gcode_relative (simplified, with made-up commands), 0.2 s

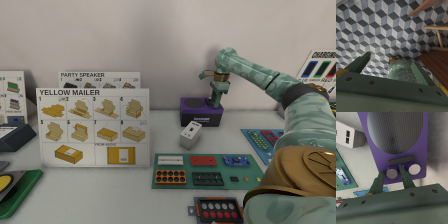R 419 -619 952, 1 0 -100, 73 -68 0, 42. L 380 327 640, 0 -1 -100, 17 -99 0, 110. Base. Head -44 34. Camera 185 -62 1268, 60 -58 -56, -69 -72 0

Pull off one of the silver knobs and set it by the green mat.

T1 G91 G1 X-0.5 Y0.3 Z-1.5 A0.0 B0.2 C0.0 S41.8
